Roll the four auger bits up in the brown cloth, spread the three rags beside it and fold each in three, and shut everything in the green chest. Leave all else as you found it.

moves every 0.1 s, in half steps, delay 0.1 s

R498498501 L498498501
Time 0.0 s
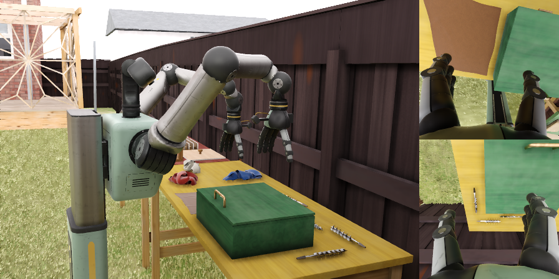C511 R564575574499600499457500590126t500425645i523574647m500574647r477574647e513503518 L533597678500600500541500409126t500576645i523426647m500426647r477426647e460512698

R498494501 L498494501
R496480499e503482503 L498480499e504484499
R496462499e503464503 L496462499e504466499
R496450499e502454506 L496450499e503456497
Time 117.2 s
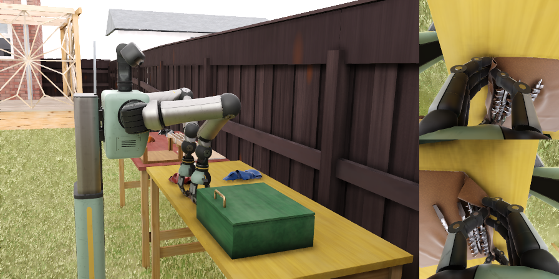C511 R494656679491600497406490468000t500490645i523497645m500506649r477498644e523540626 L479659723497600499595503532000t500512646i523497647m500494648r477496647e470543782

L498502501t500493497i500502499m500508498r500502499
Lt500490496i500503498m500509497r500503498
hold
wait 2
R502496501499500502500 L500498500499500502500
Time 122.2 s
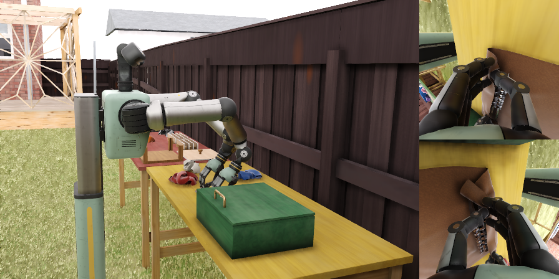C511 R515652686445582482422443474000t500490645i523497645m500507649r477498644e520546646 L500652729446582482578557526000t500510645i523501645m500493649r477500645e480547764

R498498499
hold
hold
hold
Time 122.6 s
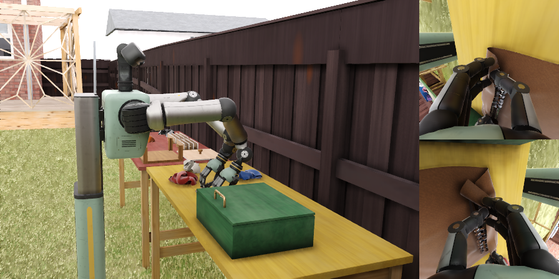C511 R515652686445582482422443474000t500490645i523497645m500507649r477498644e520546646 L500652729445582481578558526000t500510645i523501645m500493649r477500645e480547764

hold
L496500501
hold
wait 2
R500498500498500501500 L500498500
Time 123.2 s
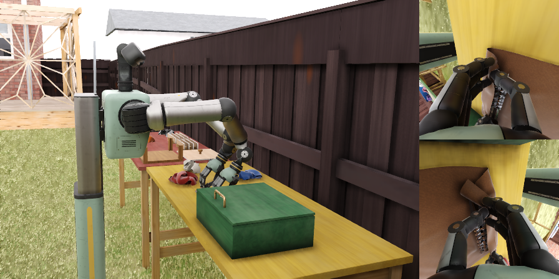C511 R515652686446582482422443474000t500490645i523497645m500507649r477498644e520546646 L500652730446582481578558526000t500510645i523501645m500493649r477500645e480547764

R502498499 L502498499
R504498501 L504498501502498499500
R504498501 L504498501
R502498499 L504498501
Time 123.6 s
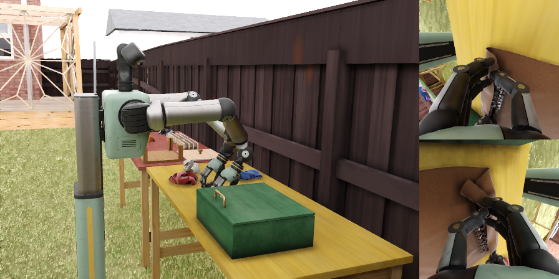C511 R516652687445582482423442474000t500490645i523497645m500507649r477498644e519546648 L501652730446582482578557527000t500510645i523501645m500493649r477500645e480547763

R502498499 L502498501
L500498500
hold
hold
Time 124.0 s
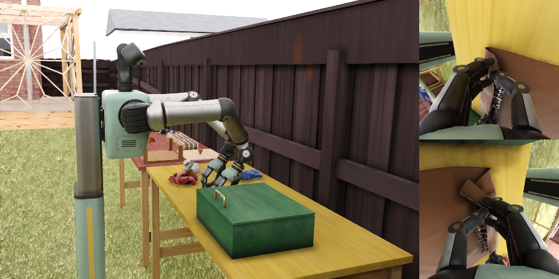C511 R517652687445582482423442474000t500490645i523497645m500507649r477498644e519546648 L502652730446582482578557527000t500510645i523501645m500493649r477500645e481547763

R500498500499500498500m500489495 L500496500t500492497
R502496499501500496500t500503498i500506501m500495497r500505501 L502494499501500498500t500497498i500494501m500504497r500495501
R502494499t500492499i500518502m500508498r500516502 L502494499t500508499i500484502m500492498r500484502
R502494499501500498500t500484500i500523502m500519499r500524502 L502494499t500517500i500475502m500488498r500482501
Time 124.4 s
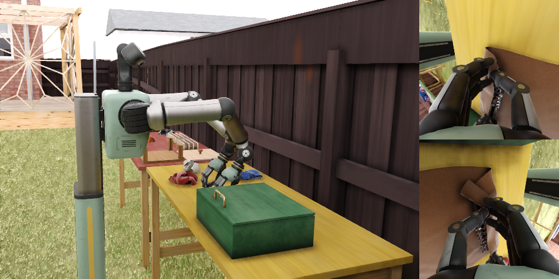C511 R517651687447583482422444474001t500489644i523502645m500507648r477503645e519546648 L503651730447583482578556527001t500510644i523496646m500492648r477496646e481546763

R502494501t500482500m500518498r500519501 L504494501501500498500t500519501i500480501m500485499r500479501
R502494501501500498500t500487500i500516500m500514499r500515500 L502496501t500513500i500486500m500486500r500485500
R502494501501500496500t500493500r500508500 L502496501499502496500t500507500
R502494501501500496500i500506500 L502494501
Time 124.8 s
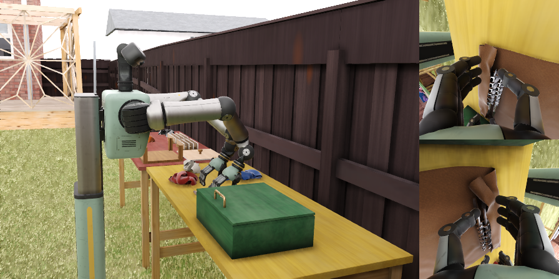C511 R519650687449584482420446474034t500473644i523524646m500525646r477524646e519545647 L504650731448584482579555527034t500527645i523475647m500476647r477476646e481545763

R502494501m500501500 L502492501501500498500t500501500
R504492501501500498500 L504492501503500497500
R509490502502500493500 L509490502502500493500
R511488503503500489500 L509488504504500491500
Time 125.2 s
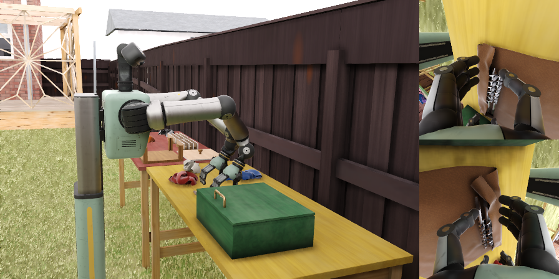C511 R520649688451586483419448473036t500472645i523526647m500526646r477525646e520543646 L506649731450585484581552527036t500528645i523474647m500474647r477474646e480544763

R511486503503500489500 L512488505503500489500
R511486503503500489500 L513486503503500489500
R514486505503500489500 L514486505503500489500
R516486504503500489500 L514486505503500489500
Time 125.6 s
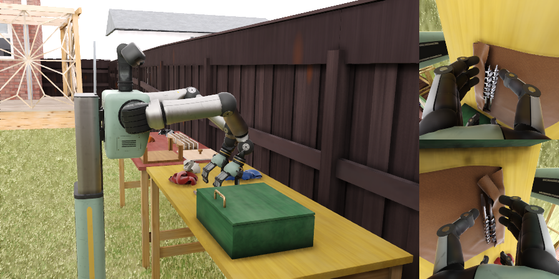C511 R524647689458590485415456472036t500472645i523526647m500526646r477525646e520540644 L509646732458589486585545528036t500528645i523474647m500474647r477474646e479541766

R516484504505500488500 L514486505503500489500
R514484505505500488500 L514484505505500488500
R513484503505500488500 L514482505505500486500
R516482504505500486500 L516482504505500486500
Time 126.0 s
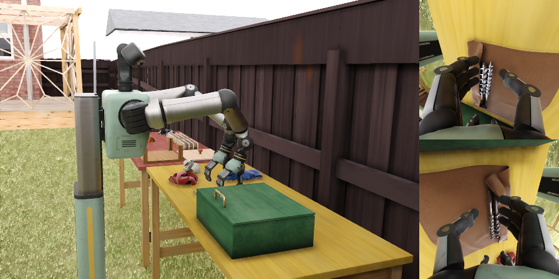C511 R528644690466594489411465470036t500472645i523526647m500526646r477525646e520536640 L513643734466593489588536530036t500528645i523474647m500474647r477474646e477537769

R516480504504500484500 L516482504505500486500
R514480507504500484500 L517480502506500484500
R514478507504500484500 L515480502506500484500e493478504
R516478504505500486500 L515480502504500484500
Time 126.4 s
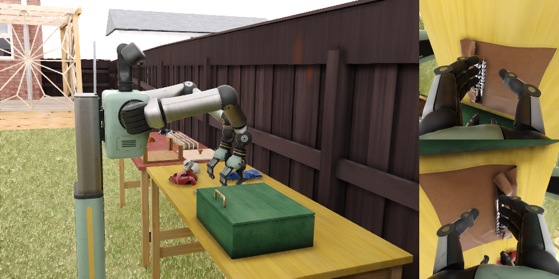C511 R532640692477597492408476469036t500472645i523526647m500526646r477525646e520532637 L517640734476597492592525531036t500528645i523474647m500474647r477474646e475533771

R516480504507500486500 L518480504504500484500
R516480504506500484500 L518480504505500486500
R516480506504500484500 L518478504507500486500
R514480505505500486500 L515480502505500486500
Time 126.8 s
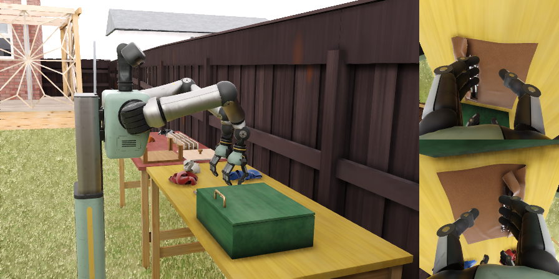C511 R536636693488599495406487469036t500472645i523526647m500526646r477525646e520528634 L522636735487599496594513532036t500528645i523474647m500474647r477474646e473529772

R507486502e496486499 L508488500502500491500
R500494500501500498500 L500496500501500496500
hold
L498498501
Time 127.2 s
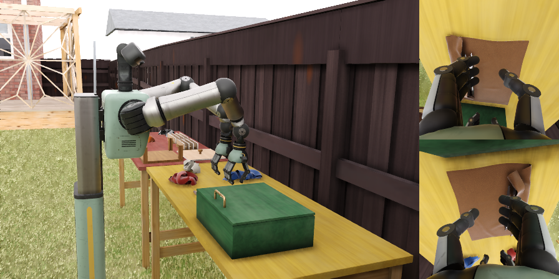C511 R537634694492600497406491468036t500472645i523526647m500526646r477525646e519526633 L523634736492600497594509532036t500528645i523474647m500474647r477474646e472528773

R496500499t500498500i500503500m500502500r500503500 L495498497t500502500i500498500m500498500r500498500
R480504495t500496500i500504500m500504500r500505500 L480502489501500502500t500504500i500496500m500496500r500496500
R464506491499500502500 L466506480
R456508491 L458508474499500502500
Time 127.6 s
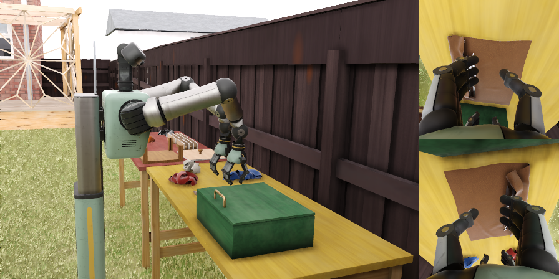C511 R534635693491600497406490468042t500469645i523529647m500529647r477529646e519526632 L520635734491600497594510532042t500530645i523471647m500471647r477471646e471528774

R456508491499500502500r500501500 L457506472499500504500
R456508491499500504500 L458506474499500504500
R458508490 L458508474
R458510490499500504500 L459510476499500502500
